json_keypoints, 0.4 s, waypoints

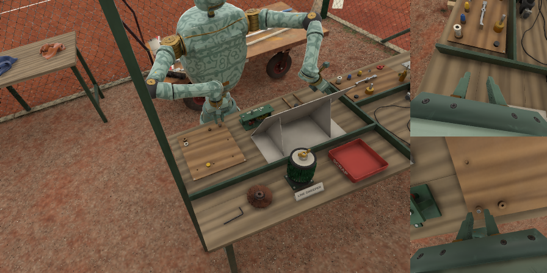R 405 -156 46, 1 1 -100, -6 -100 -1, 25. L 526 417 75, 4 63 -77, 100 -7 -1, 37. Base. Camera 1354 -483 1025, -66 16 -73, 39 91 -15
{"right": {"points": [404.1, -156.6, 166.5, 406.2, -133.2, 46.7, 403.6, -177.8, 46.2]}, "left": {"points": [520.6, 340.8, 167.7, 554.3, 414.6, 74.7, 497.0, 418.8, 75.0]}, "base": [0.0, 0.0, 0.000]}

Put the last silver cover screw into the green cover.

{"right": {"points": [404.2, -156.3, 162.7, 406.3, -132.9, 42.9, 403.6, -177.6, 42.5]}, "left": {"points": [520.6, 340.8, 167.6, 554.3, 414.6, 74.6, 497.0, 418.8, 75.0]}, "base": [0.1, 0.1, 0.000]}
